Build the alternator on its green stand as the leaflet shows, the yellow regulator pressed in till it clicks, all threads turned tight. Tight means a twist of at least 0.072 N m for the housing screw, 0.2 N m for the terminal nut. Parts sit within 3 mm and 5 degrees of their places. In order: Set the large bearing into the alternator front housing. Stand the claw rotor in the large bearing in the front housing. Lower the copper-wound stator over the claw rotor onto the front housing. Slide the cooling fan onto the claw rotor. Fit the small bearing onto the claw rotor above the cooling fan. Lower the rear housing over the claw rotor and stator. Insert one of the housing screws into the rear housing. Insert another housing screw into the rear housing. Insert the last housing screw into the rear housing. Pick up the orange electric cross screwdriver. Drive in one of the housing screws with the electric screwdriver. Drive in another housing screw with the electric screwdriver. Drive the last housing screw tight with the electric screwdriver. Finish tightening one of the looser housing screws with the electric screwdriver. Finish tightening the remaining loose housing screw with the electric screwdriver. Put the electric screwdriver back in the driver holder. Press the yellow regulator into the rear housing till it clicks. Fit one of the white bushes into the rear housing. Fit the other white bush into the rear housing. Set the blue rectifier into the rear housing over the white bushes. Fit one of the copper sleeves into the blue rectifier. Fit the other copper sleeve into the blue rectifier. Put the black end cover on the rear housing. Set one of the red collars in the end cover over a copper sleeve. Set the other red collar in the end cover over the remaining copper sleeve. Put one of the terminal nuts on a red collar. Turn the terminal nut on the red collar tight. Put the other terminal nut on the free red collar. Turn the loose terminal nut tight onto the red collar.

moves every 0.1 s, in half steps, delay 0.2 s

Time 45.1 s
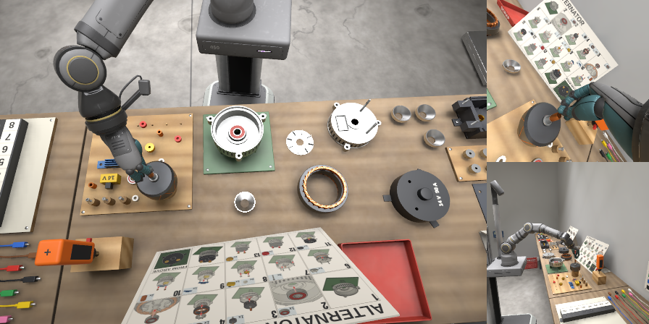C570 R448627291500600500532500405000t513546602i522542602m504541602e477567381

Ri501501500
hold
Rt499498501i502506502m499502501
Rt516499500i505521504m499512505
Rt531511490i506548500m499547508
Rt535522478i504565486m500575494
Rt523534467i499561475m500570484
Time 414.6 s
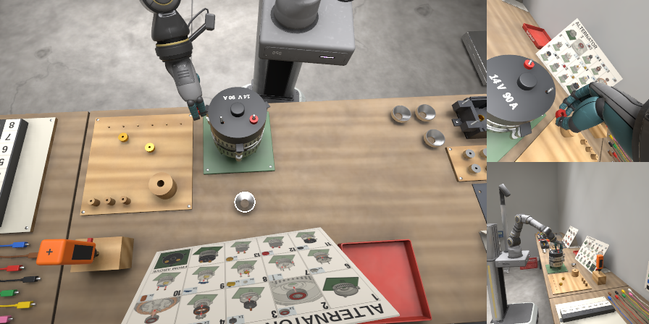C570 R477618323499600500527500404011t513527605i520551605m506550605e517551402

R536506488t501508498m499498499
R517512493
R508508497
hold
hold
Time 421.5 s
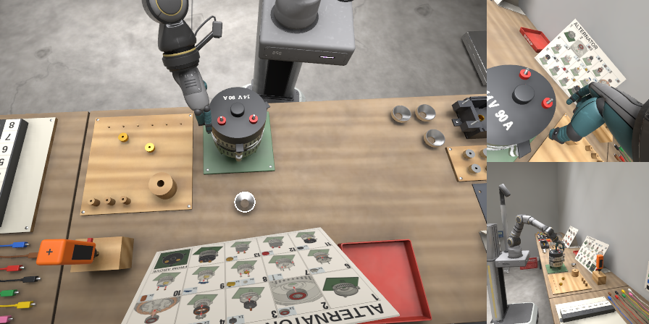C570 R477621319504600501522500402034t513508604i513573605m505536562e517552400

R364586501499540504500i500495500
R368592502499538504500t500501500
R376596501499536504500t500505499i500493499m500500498
R392596500499530504500t500499500i500499500m500501500
R417592500500524502500t500504500i500495500m500500499e456576471
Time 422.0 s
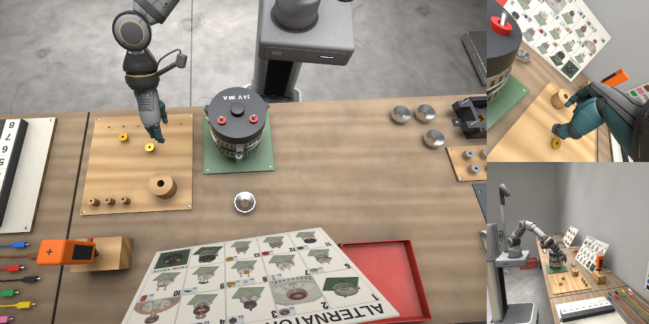C570 R450639319502600500495500400024t513514604i513565605m505536562e505563394

R441584500500518502500t500499500i500501500m500500501
R469572499
R486552498i500502500
R496528499
hold
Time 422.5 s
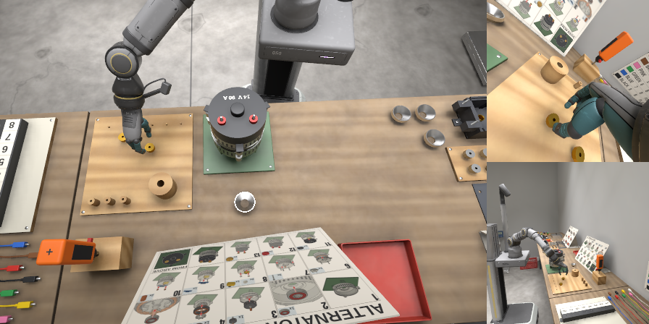C570 R435657319501600500480500402021t513516604i513563605m505536562e495578388

hold
Rt500500501
hold
R502504500
R502516502
R502524502
R500528502
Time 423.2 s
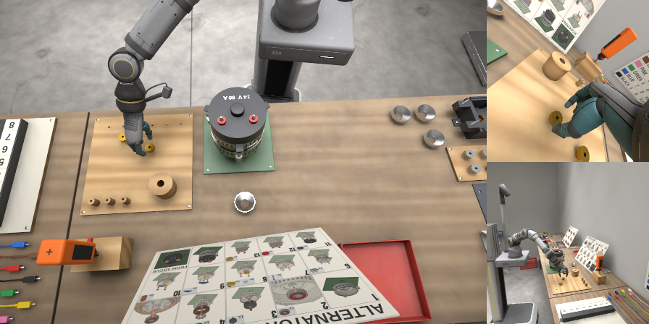C570 R435659319500600500480500402022t512515605i513564605m505536562e494580388

R500522500
hold
R500504500498502502500
hold
Rt500506500i500495500
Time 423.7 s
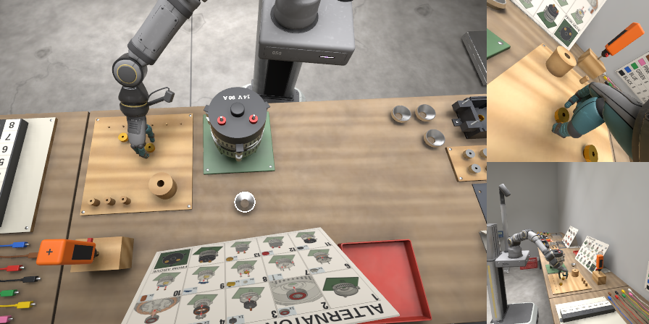C570 R435664320500600500480500402022t512515605i513564605m505536562e493582388

R500498500500500500500
Rt500506500i500495500
Rt500506500i500495500
Rt500505500i500495500
Rt500505500i500495500
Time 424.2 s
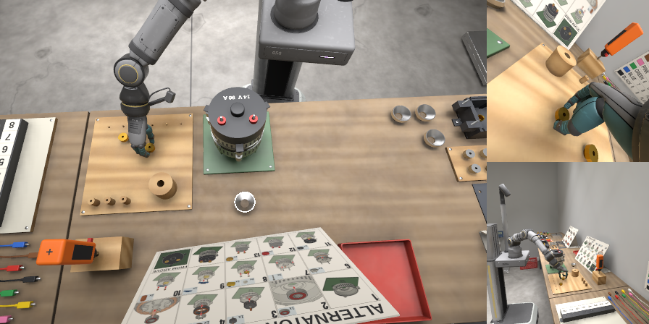C570 R435664320500600499479499402015t513520605i513559605m505536562e493582388

Rt500503499i500497499
Rt501507498i501493498m500500498
Rm500500497
Rt501509498i501492499
Ri501492498m500500497
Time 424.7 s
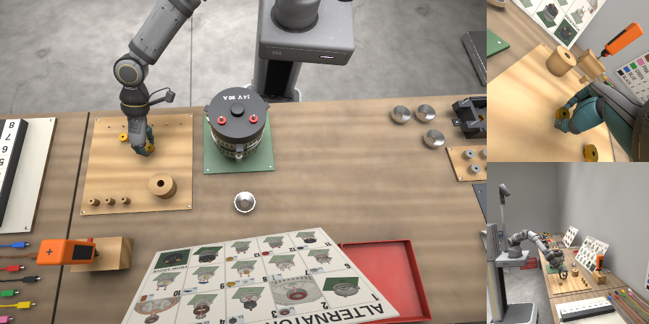C570 R435664320500600500479499402011t513523605i513557605m505536562e493582388

Rm500500497
hold
hold
R502482500m500500497
R504462499500498500500
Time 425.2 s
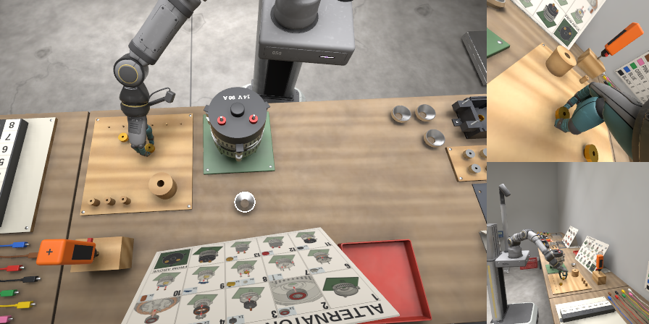C570 R435664320500600500479499402011t513523605i513557605m505537558e493582388

R516432499500492500500
R531412501500484500500
R555394499500472500500
R577384499500460500500
R597386500500448500500
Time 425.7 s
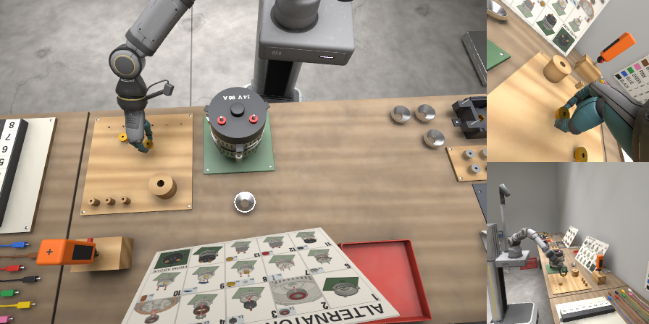C570 R437655320500600499483499401011t513523605i513557605m505537554e496576389

R610390502502442500500
R620400502502436498500
R624406501502434498500
R628412501500430498500
R632416500500430498500
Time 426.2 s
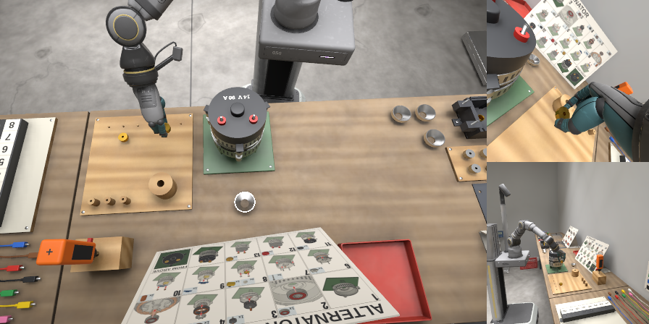C570 R456632320499600499518500402011t513523605i513557605m505537554e505562395

R636422499500428500500
R638428499502428500500
R634440500502428500500
R626456501502432498500
R606484500502442498500
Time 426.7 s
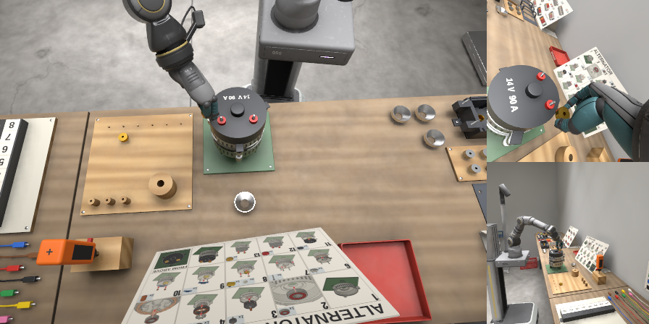C570 R484615320499600499563500422011t513523605i513557605m505537554e513554398

R583510500500454498500
R553530499500472498500
R528536499500486498500
R510526500
hold
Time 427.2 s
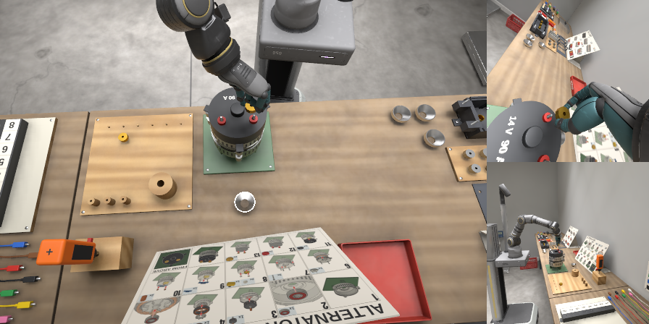C570 R505612320500600499588500453011t513523605i513557605m505537554e518553397

hold
R498500500
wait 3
R500502500500500502500
R498506500
R498510500501500504500
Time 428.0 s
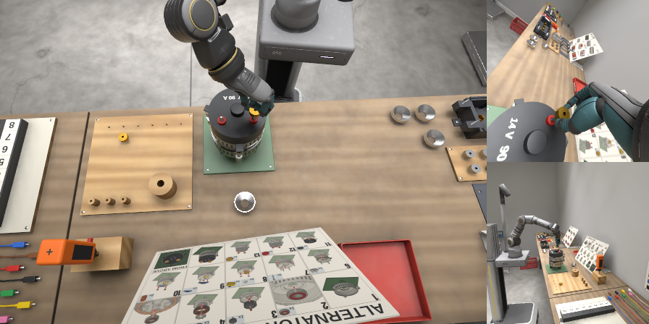C570 R506615320501600500589499455011t513523605i513557605m505537554e517553397

R496510501
R498510500
R500510500
R500514500
R500516500
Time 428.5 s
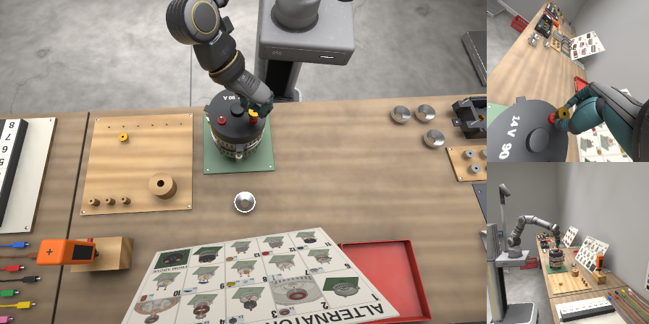C570 R506617320499600500589501454011t513523605i513557605m505537554e517553397

R500514500
hold
hold
hold
R500500500500524500500t501512497i501489498m500501499
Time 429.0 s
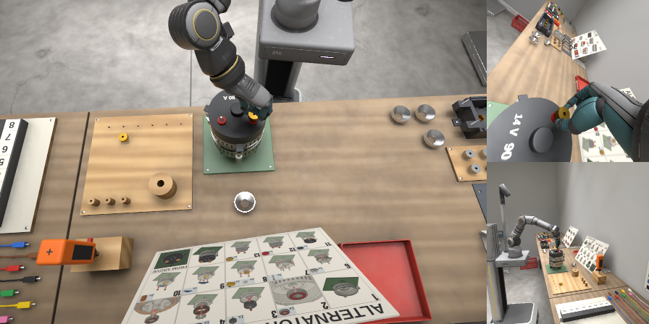C570 R506620320499600500589501455011t513523605i513556605m505537554e517554396

R500500500500552500500t501513496i501488497
R500500500500588500500
R500500500500612500500t502513496
R498500500500626500500m500500499
R498500500500630500500
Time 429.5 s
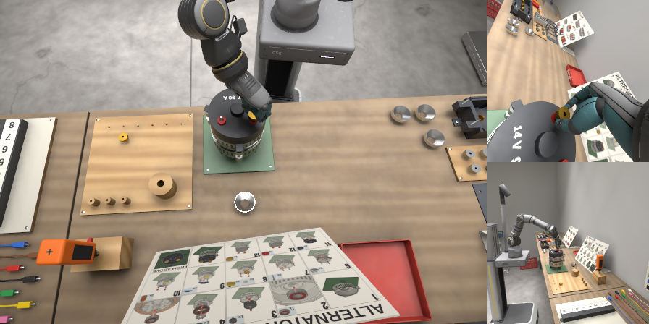C570 R506620320499600500570501429011t512523605i513556605m505537553e521550400

R498500500500620500500
R498500502500606500500
R500500500500596500500
R500500500500590500500
R500500500500588502500
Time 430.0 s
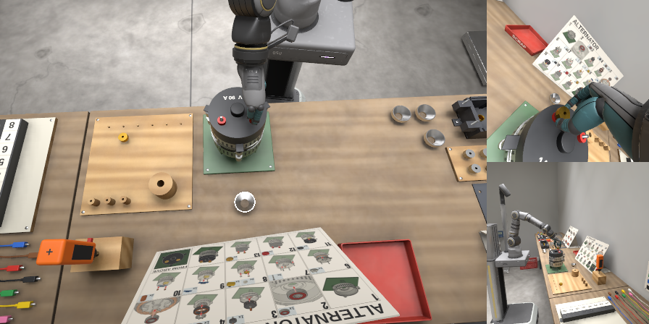C570 R506620321500600501498501400010t512524604i513557605m505537553e533544412

R500500500500588502500
R500500500502598502500
R498500498502612502500
R498500498500626502500
R498500498501632504500
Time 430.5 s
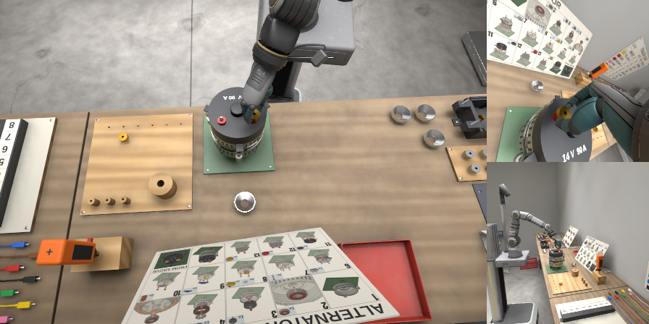C570 R506620321502600501432502426010t512525604i512558605m505537553e537543413

R498500498500634502500
R498500498502632502500
R500500500500618500500
R500500500502594502500t501509498i502489498
R500500500500540500500t500504499i500496499
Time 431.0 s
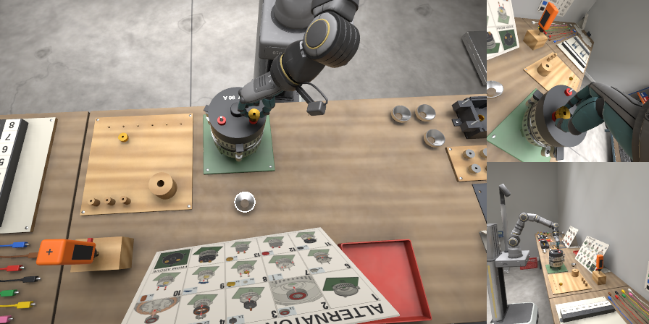C570 R506620320502600500401502512010t513524604i512557605m505537553e538548397

R500500500500482500500t500499500i500501500
R498500502500428500500
R498500502500392500500t500498500i500502500
R498500502500374500500t500498500i500502500
R498498500500368500500t500497500i500504500
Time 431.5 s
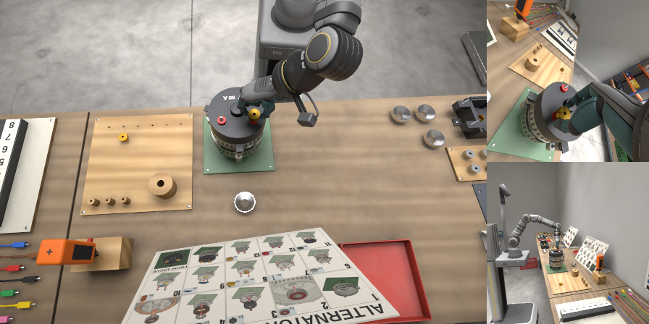C570 R506620320501600500402501518013t513522604i512559606m505537553e538551392

R498498502500372500500i500502500
R500498500500376500500t500497500m500499502
R498500500500386498500m500500505
R498498498498398500500m500500505
R496498499498408500500t500499500m500500505
